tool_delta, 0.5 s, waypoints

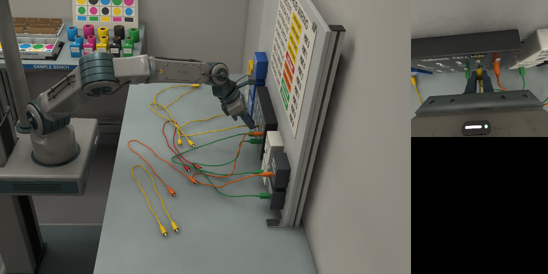R 186 830 1221, 58 81 3, 5 0 -100, 12. Base. Camera 968, 3 59 81, 100 -4 0

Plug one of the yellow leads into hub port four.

R508500506500500500488 B500500500
